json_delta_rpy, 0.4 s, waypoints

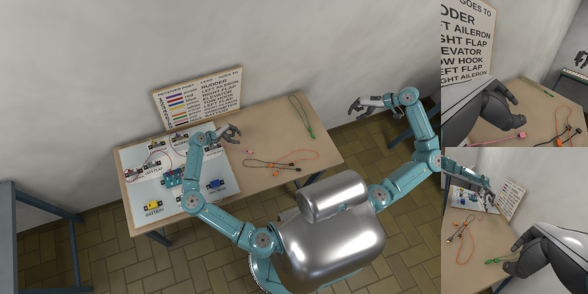R 464 -395 243, -3 31 -95, 76 63 18, 14, tips 15 26 124, 16 67 125, 6 43 74. L 581 134 157, -45 -69 -57, -84 54 0, 15, tips 15 -26 125, 15 -68 125, 6 -43 74. Base. Camera 21 407 1356, 41 -13 -90, -34 -94 -2

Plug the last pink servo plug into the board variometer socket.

{"right": {"position": {"x": 0.3, "y": 0.9, "z": 0.2}, "rotation": {"roll": -0.1, "pitch": 0.0, "yaw": 0.0}, "thumb": {"thumb_x": 0.3, "thumb_y": -0.1, "thumb_z": 0.0}, "index": {"index_x": -0.1, "index_y": -0.1, "index_z": 0.0}, "middle": {"middle_x": -0.1, "middle_y": 0.0, "middle_z": -0.4}}, "left": {"position": {"x": 0.3, "y": 0.9, "z": -0.3}, "rotation": {"roll": -0.1, "pitch": 0.0, "yaw": 0.0}, "thumb": {"thumb_x": 0.1, "thumb_y": -0.7, "thumb_z": -0.7}, "index": {"index_x": -0.1, "index_y": -0.2, "index_z": 0.0}, "middle": {"middle_x": 0.0, "middle_y": 0.0, "middle_z": 0.1}}, "base": {"forward": 2.6, "left": -17.4, "turn_left": 0.0}}
